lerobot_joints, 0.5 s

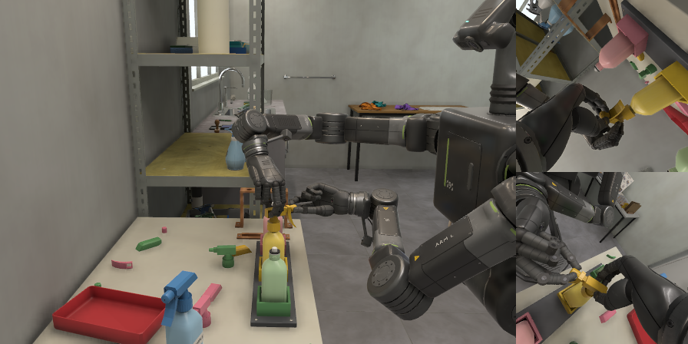R joints 87 40 -80 82 120 -87 -75, 465 -155 193, 1 -1 -100, -46 89 -1, 12, tips 15 33 124, 25 60 126, 7 60 125, -10 42 56, -22 42 51. L joints 42 -15 -88 92 -50 -90 -15, 402 -184 186, 89 45 2, -45 89 0, 6, tips 15 -38 124, 23 -59 125, 6 -60 125, -10 -42 56, -22 -42 51. Torso joints 297. Base. Camera 481 855 564, 2 -97 -26, -100 -2 0
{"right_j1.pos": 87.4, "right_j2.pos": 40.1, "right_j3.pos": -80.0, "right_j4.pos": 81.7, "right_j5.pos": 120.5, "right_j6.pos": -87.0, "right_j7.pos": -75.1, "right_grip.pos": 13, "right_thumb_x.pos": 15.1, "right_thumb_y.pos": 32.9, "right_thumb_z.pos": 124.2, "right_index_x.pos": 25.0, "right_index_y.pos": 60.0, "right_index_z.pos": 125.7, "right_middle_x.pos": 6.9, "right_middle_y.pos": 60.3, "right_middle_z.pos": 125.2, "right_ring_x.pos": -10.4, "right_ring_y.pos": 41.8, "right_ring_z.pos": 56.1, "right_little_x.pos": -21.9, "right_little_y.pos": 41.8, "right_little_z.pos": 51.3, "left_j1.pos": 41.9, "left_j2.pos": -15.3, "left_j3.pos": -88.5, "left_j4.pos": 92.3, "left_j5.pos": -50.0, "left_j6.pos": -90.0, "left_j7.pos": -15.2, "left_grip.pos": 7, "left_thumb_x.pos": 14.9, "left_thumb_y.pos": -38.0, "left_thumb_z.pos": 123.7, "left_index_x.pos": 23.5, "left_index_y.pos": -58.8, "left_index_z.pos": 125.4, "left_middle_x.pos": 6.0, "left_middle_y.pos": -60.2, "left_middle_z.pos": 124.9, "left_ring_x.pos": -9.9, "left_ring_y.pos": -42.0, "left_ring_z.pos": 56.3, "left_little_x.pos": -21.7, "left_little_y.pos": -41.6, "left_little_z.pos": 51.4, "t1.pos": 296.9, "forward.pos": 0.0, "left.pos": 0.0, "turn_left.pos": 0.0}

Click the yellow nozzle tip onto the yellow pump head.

{"right_j1.pos": 87.4, "right_j2.pos": 39.9, "right_j3.pos": -79.9, "right_j4.pos": 81.3, "right_j5.pos": 120.8, "right_j6.pos": -87.3, "right_j7.pos": -75.0, "right_grip.pos": 0, "right_thumb_x.pos": 17.9, "right_thumb_y.pos": 57.7, "right_thumb_z.pos": 114.3, "right_index_x.pos": 21.7, "right_index_y.pos": 45.3, "right_index_z.pos": 119.9, "right_middle_x.pos": 5.8, "right_middle_y.pos": 49.3, "right_middle_z.pos": 120.2, "right_ring_x.pos": -10.6, "right_ring_y.pos": 42.0, "right_ring_z.pos": 55.7, "right_little_x.pos": -21.1, "right_little_y.pos": 41.0, "right_little_z.pos": 52.0, "left_j1.pos": 42.3, "left_j2.pos": -14.8, "left_j3.pos": -87.9, "left_j4.pos": 92.2, "left_j5.pos": -49.7, "left_j6.pos": -89.4, "left_j7.pos": -15.1, "left_grip.pos": 0, "left_thumb_x.pos": 17.1, "left_thumb_y.pos": -59.9, "left_thumb_z.pos": 114.7, "left_index_x.pos": 21.1, "left_index_y.pos": -46.7, "left_index_z.pos": 120.9, "left_middle_x.pos": 5.7, "left_middle_y.pos": -49.1, "left_middle_z.pos": 119.9, "left_ring_x.pos": -10.4, "left_ring_y.pos": -41.5, "left_ring_z.pos": 56.8, "left_little_x.pos": -21.3, "left_little_y.pos": -41.6, "left_little_z.pos": 51.4, "t1.pos": 296.9, "forward.pos": 0.1, "left.pos": -0.1, "turn_left.pos": 0.0}
